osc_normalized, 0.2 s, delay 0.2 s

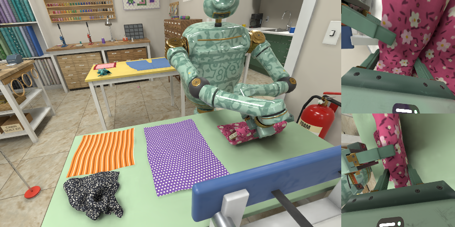R 503 -12 884, -55 27 -79, 82 -1 -58, 48. L 481 39 863, 82 0 -57, -57 0 -82, 88. Base. Camera 995 -493 1338, -84 19 -51, 25 97 -5

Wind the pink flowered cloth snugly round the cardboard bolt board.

[0.004, -0.002, 0.001, 0.000, 0.000, 0.000, 0.27, 0.000, 0.000, 0.000, 0.000, 0.000, 0.000, -0.54, 0.000, 0.000, 0.000]
